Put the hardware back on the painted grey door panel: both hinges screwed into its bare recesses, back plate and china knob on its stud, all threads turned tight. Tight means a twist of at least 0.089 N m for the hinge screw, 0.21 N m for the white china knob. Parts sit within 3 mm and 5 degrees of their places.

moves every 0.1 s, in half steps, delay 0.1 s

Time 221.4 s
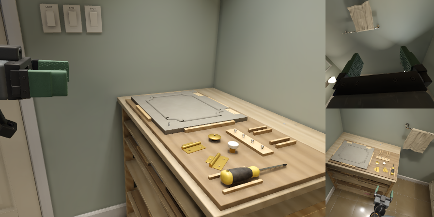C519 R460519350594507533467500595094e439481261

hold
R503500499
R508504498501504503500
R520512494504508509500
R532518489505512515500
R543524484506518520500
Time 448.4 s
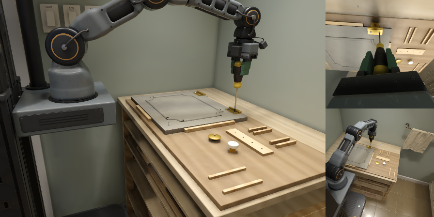C519 R574540471500600500541500409032e493476455

R497504501498612499500
R499504502497612501500
R499504502499612502500
R499504502499612502500
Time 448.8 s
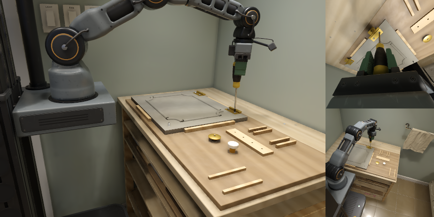C519 R574540472500600500460500409032e492475455

R499504502497614501500
R501504503497612501500
R500504500499608502500
R500504500499588502500
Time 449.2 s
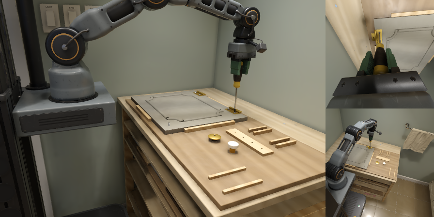C519 R574540472500600500405500470032e493476455

R500504500499564502500
R500504500499552502500
R500504500499548502500
R500504500499530502500
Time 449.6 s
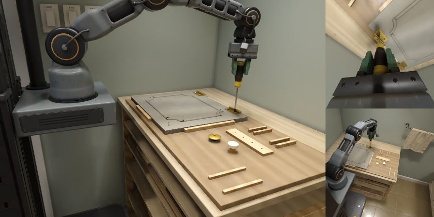C519 R574540472500600500401500517032e493476455

hold
R498504499500504500500
hold
hold
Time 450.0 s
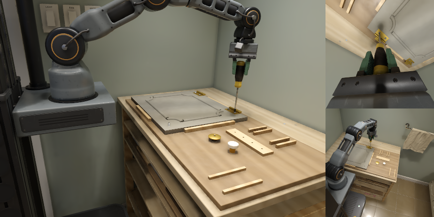C519 R574540472501600500403500525032e493476455

R500490500499498502500
R498474499499494502500
R495458490503496499500
R489456477507502497500
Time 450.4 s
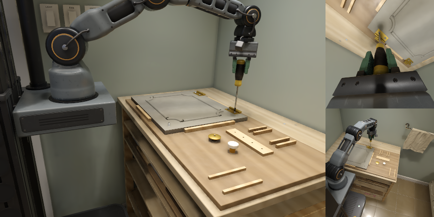C519 R574537472500600500403500523032e492474455

R479464454511510493500
R469474432517514487500
R459486409525518482500
R455496397528522482500
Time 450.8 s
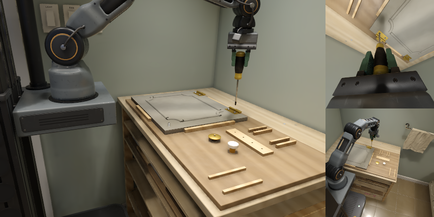C519 R569530460508599511405504531032e481459445

R451500392527526479500
R451500392525526478500
R450500390524526477500
R451500388524528477500
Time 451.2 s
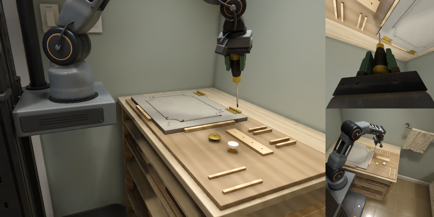C519 R558530436528592528414512550032e467448433

R451500388523530474500
R452498391521530473500
R453498389521530473500
R456500388522528471500
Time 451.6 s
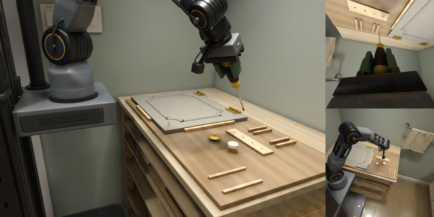C519 R547530411553578533431517570032e457445425

R454504387525526466500
R455506390530524462500
R457512391537520459500
R457516391544516454500
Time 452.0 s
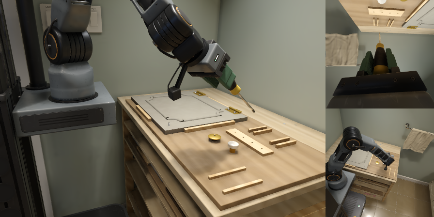C519 R537531387577554535450516585032e455449410

R457516394544512452500
R457514401540510454500
R463512419531506461500
R471510440523504470500
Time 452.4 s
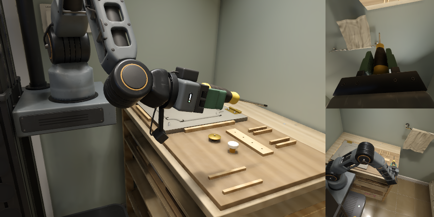C519 R527534364591513539461503592032e455464389

R486506470512502484500
R496502491
R502498501501500498500
hold
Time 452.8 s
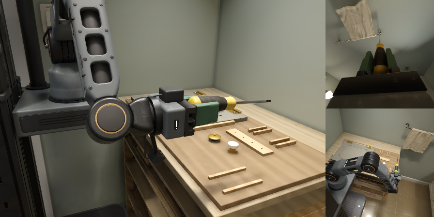C519 R524535358592500538462500592032e455469384

hold
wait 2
R500502500
R500510500e500510500
R500522500e500522500
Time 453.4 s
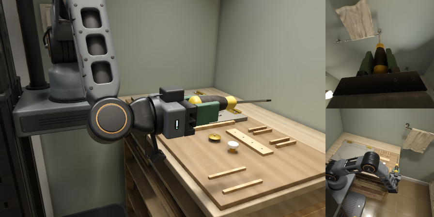C519 R524536358592499538462500592032e455470384

R500534500e500534500
R500544500e501542498
R500548500e502546497
R500542500e501542498
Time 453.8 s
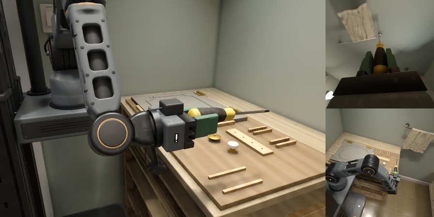C519 R524544358592499538462500592032e456479384

R500538500e500538500
R500538500e500538500
R500538500e499538502
R500538500e499538502
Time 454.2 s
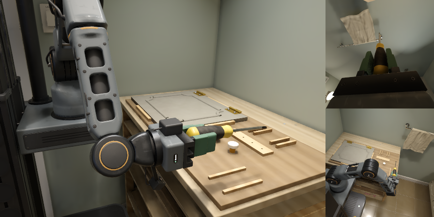C519 R525553358592499538462500592032e456487384

R499540502e500540500
R500542500e500540500
R500538500e499538502
R500536500e499538502
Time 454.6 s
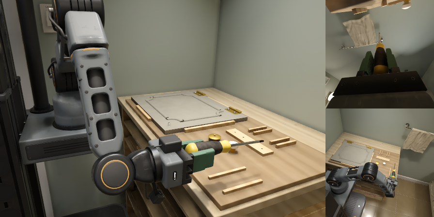C519 R524562358592499538462500592032e456496384

R500540500e500540500
R500540500e500540500
R500538500e499538502
R500540500e499540502
